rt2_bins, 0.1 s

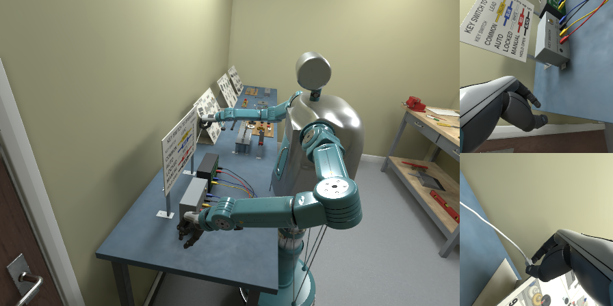R 594 -475 125, 42 -37 -83, 91 11 41, 1, tips 16 34 124, 16 56 125, 7 44 65. L 449 464 132, 36 24 -90, -66 75 -7, 9, tips 15 -29 124, 16 -65 125, 6 -43 74. Base. Camera 287 1014 770, 7 -88 -48, -99 -12 8

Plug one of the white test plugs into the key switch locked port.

0 128 128 128 128 128 128 255 128 128 128 128 128 128 128 128 128 128 128 128 128 128 128 230 128 128 128 128 128 128 128 128 128 128 128 128
